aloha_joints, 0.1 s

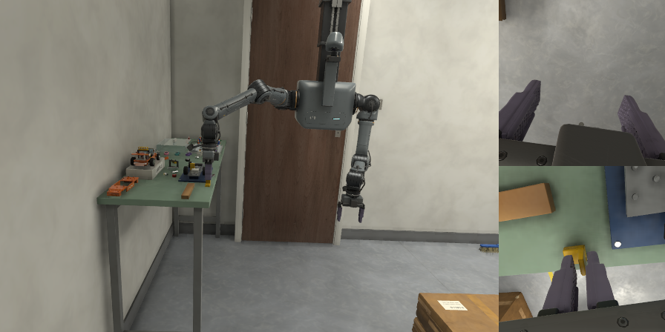R joints 102 19 131 56 55 27 93, 565 -585 890, 11 1 -99, -99 -9 -11, 15. L joints 6 -2 -18 87 -3 -94 21, 451 108 683, 0 0 -100, 0 -100 0, 94. Torso joints 387. Base. Camera 2021 -332 1325, -97 -4 -25, -6 100 5
[0.111, -0.040, -0.310, 1.526, -0.057, -1.644, 0.369, 1.00, 1.789, 0.328, 2.289, 0.982, 0.968, 0.478, 1.629, 0.16, 0.387, 0.000, 0.000, 0.000]

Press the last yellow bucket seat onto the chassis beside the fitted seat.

[0.111, -0.040, -0.310, 1.525, -0.057, -1.643, 0.369, 1.00, 1.755, 0.327, 2.262, 0.948, 1.003, 0.452, 1.669, 0.16, 0.387, 0.000, 0.000, 0.000]
